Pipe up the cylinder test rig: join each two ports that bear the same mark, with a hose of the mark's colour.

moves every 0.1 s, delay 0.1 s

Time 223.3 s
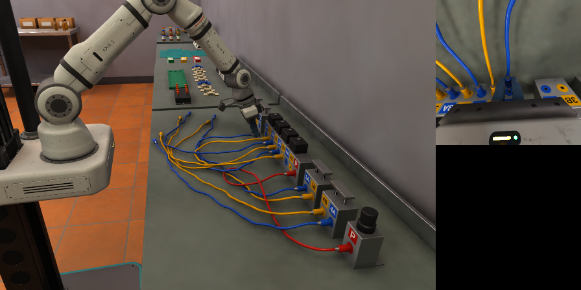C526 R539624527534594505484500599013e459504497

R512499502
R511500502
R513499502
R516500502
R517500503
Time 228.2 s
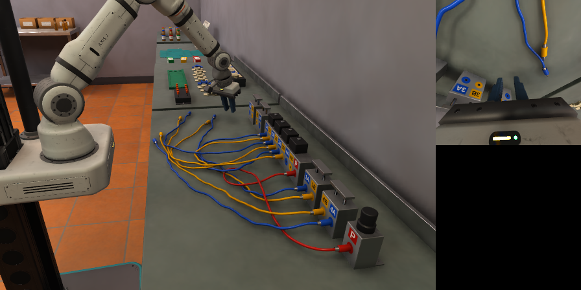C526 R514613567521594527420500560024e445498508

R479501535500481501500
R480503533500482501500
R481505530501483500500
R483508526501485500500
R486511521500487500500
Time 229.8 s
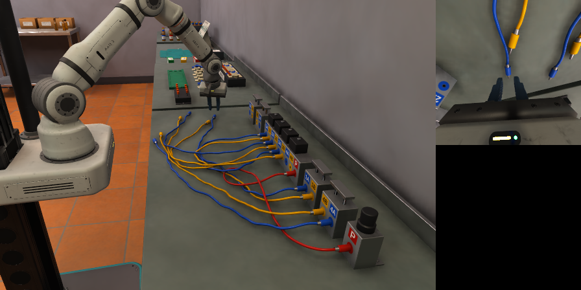C526 R498621593505594534401500515024e445507522

R500501500
R500507500
R500514500
R499519500
R499519500
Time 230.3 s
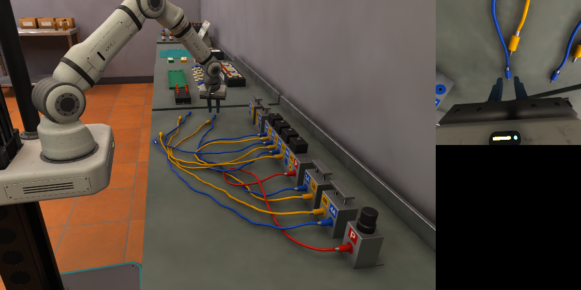C526 R498625593505594534401500515024e446509523

R499514500
R500510499
R500505499
hold
hold
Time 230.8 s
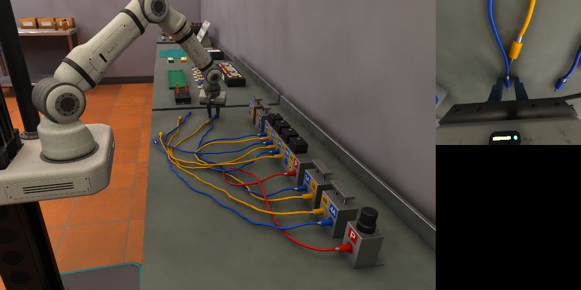C526 R498631593505594534401500515024e447512525

R500500500500500500476
hold
hold
hold
R500498500
R500491500
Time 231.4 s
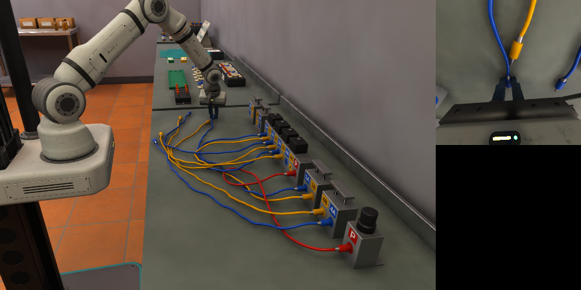C526 R498631593505594534401500515013e447512525

R500483499500501500500
R501476498500505500500
R501473496500510500500
R503471494500515500500
R504470491500517500500
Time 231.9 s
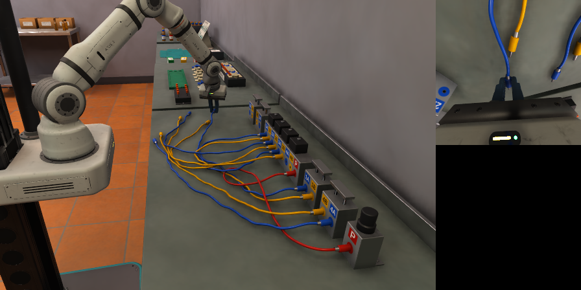C526 R498622592507594533402500522013e444507522

R506472486500519500500
R508475482500519500500
R510480477500519500500
R512485474499519500500
R513490472499519500500
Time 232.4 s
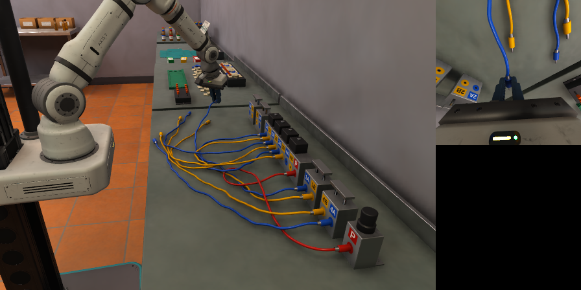C526 R502609584518594530414500552013e439498515

R513493471499519500500
R513496471500519500500
R513499470500519500500
R513501470500519500500
R514501470499519499500
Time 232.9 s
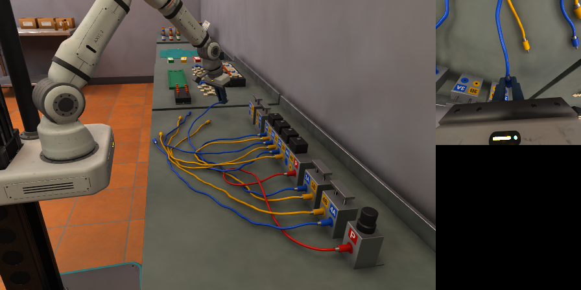C526 R509606570526594522437499577013e438493508

R514502470499519499500
R514504471500519500500
R514508472500520500500
R514512474500519500500
R517520479499516500500
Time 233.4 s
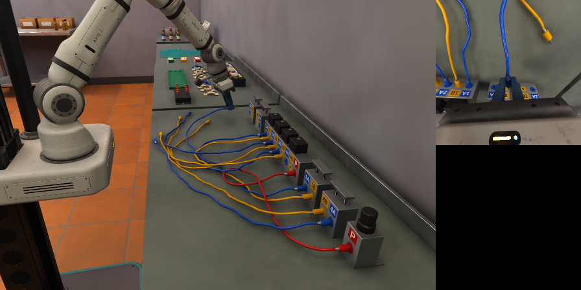C526 R516608555532594512467499594013e440493504

R521526485499512500500
R525528493500507500500
R526525499
R524519503
R521513503
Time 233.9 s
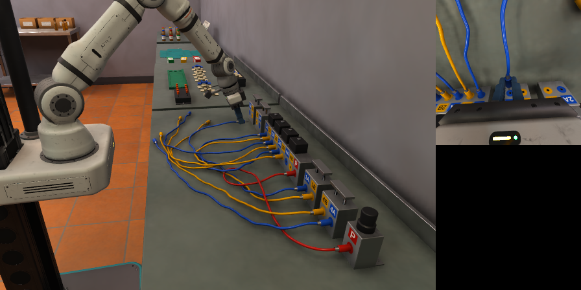C526 R527620548533594505485500599013e451502507

R516507502
R510503501
R505500501
hold
hold
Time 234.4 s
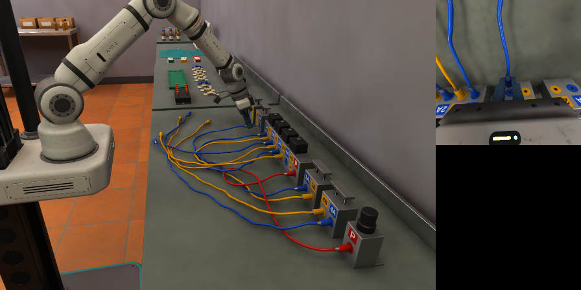C526 R534624549534594506484500599013e456508508

hold
hold
R502500501
R506500502
R509500502
R510499501
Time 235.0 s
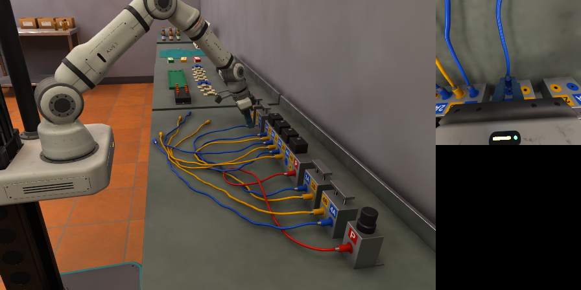C526 R536624550534594506484500599013e456508508

R511499501
R512499502
R513500502
R516500503
R517500503
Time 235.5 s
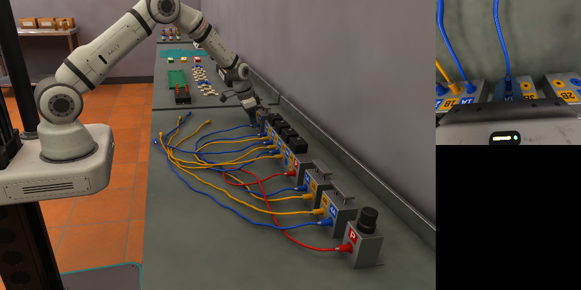C526 R540624550532595505484500599013e459511509

R521500503
R521500503
R519500503
hold
hold
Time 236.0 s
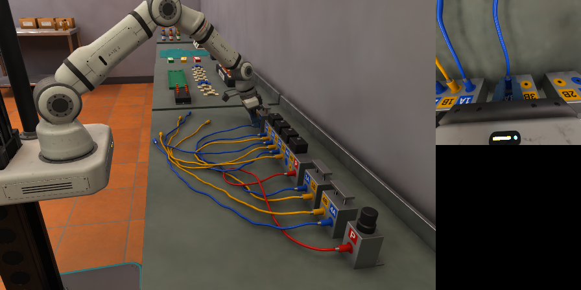C526 R541624551530595504484500599013e461514509

R511500502
R505500501
R501500500
R497499500
R496499499
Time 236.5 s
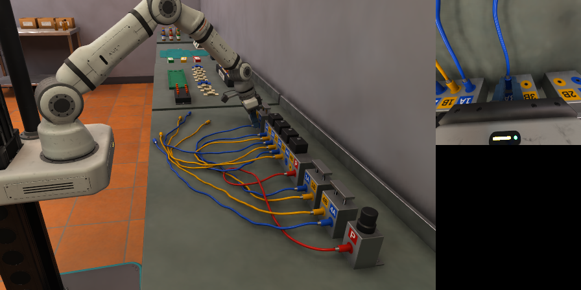C526 R541624551533594506484500599013e460512509

hold
hold
R499499500500500500500
hold
hold
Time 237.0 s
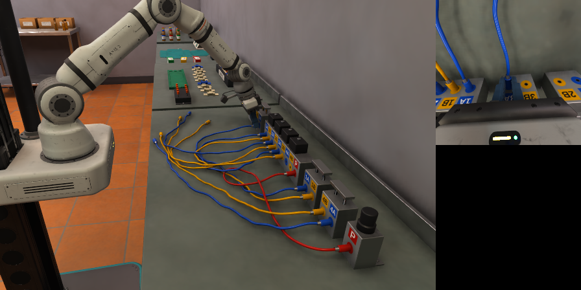C526 R541624551534594506484500599013e459511509

hold
R500499500
hold
hold
hold
R500499500500500500511
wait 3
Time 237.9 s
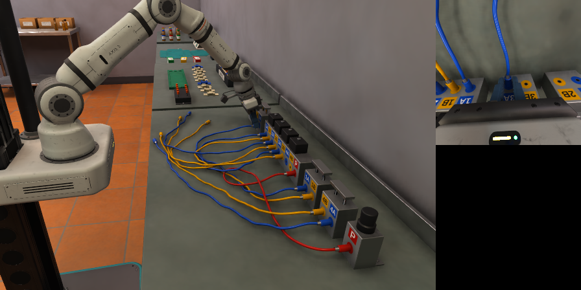C526 R541624551534594506484500599022e459512509

R499500500
R496495499
R491488499
R485480500500498500500
R479476503500494500500
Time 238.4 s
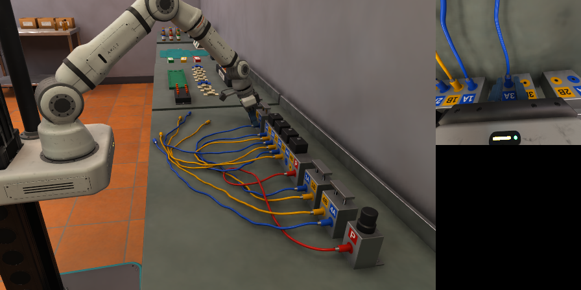C526 R539621550534594506484500599024e458509508

R473478508500489500500
R469485514500484500500
R466492518500481500500
R466497519500480501500
R466499520500480501500
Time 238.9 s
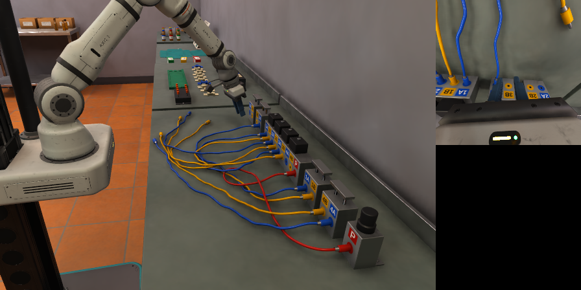C526 R524613556532594514460500592024e448499506

R466500520500480500500
R466500521500480500500
R466500520500480500500
R467502520500481501500
R468504519500481501500
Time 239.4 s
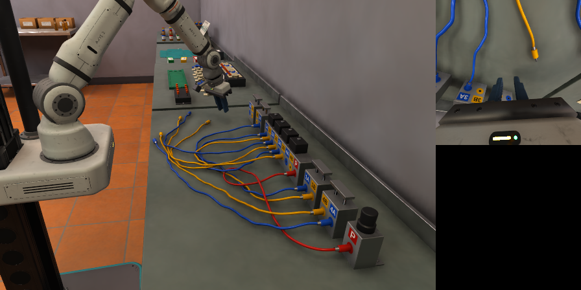C526 R507613567525594524430501572024e441495508

R471507517500482501500
R475509514500484500500
R480512511501487500500
R485513509501490500500
R489513506500494500500
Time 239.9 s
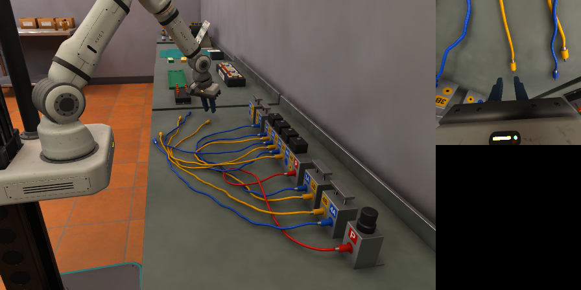C526 R493617574517594530413500550024e437495512

R493510504
R497506503
R499503501
hold
hold
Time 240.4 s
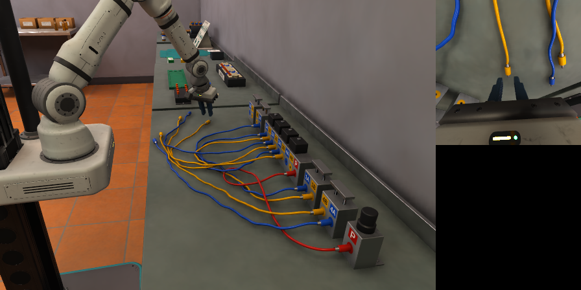C526 R491621576517594530412501547024e438497514

hold
R500507500
R499515500
R499520499500500501500
R500518500
R500515499
